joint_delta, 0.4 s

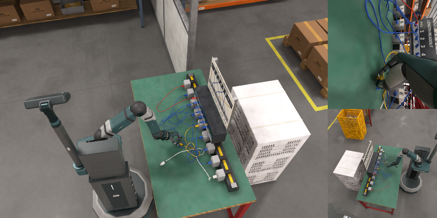R joints 83 45 124 -41 -52, 103 -531 14, -43 -45 -79, 71 -70 2, 9, tips 15 30 124, 15 64 125, 6 44 74. Torso joints 628. Base. Camera -952 -295 1874, 60 -7 -80, -14 -99 -2

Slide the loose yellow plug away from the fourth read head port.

R506504492503496502t501499501i500500500m500500500 B500500500
